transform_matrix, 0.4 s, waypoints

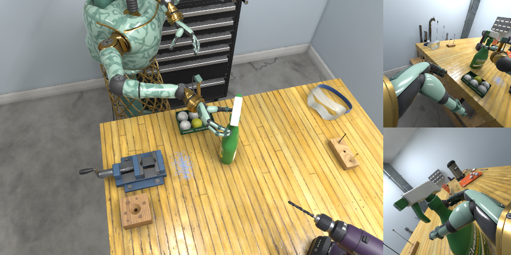R 634 -262 185, 93 37 -7, 37 -93 0, 76, tips 13 -5 104, 18 84 105, 3 84 105. L 317 -32 168, 25 -75 -61, -91 -40 11, 81, tips 13 10 103, 18 -89 104, 3 -89 105. Camera 809 -797 936, -29 49 -82, 86 52 1
right matrix: 0.066 0.366 0.928 0.634 0.026 -0.931 0.365 -0.262 0.997 0.000 -0.071 0.185; gripper: 0.076; thumb: 0.013 -0.005 0.104; index: 0.018 0.084 0.105; middle: 0.003 0.084 0.105
left matrix: 0.325 -0.912 0.250 0.317 -0.530 -0.395 -0.750 -0.032 0.783 0.111 -0.612 0.168; gripper: 0.081; thumb: 0.013 0.010 0.103; index: 0.018 -0.089 0.104; middle: 0.003 -0.089 0.105

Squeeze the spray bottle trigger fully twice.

right matrix: 0.069 0.336 0.939 0.639 0.021 -0.942 0.335 -0.258 0.997 -0.003 -0.072 0.189; thumb: 0.013 -0.006 0.105; index: 0.017 0.083 0.106
left matrix: 0.326 -0.912 0.250 0.317 -0.529 -0.395 -0.751 -0.032 0.783 0.112 -0.611 0.168
